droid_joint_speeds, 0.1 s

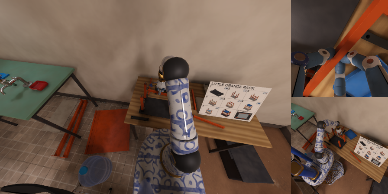R joints -17 44 -14 91 14 48 7, 566 64 873, -1 1 -100, 99 -17 -2, 5, tips 0 -16 145, 2 6 144, -8 5 142. Torso joints 541. Base. Camera 13 156 1555, 58 4 -81, 7 -100 0

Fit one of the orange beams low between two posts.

[0.00, -0.10, 0.03, 0.21, -0.07, -0.10, -0.17, 0.82, 0.000, 0.000, 0.000, 0.000, 0.000, 0.000, 0.000, 0.000, 0.000, -0.001, 0.000, 0.000, 0.00]
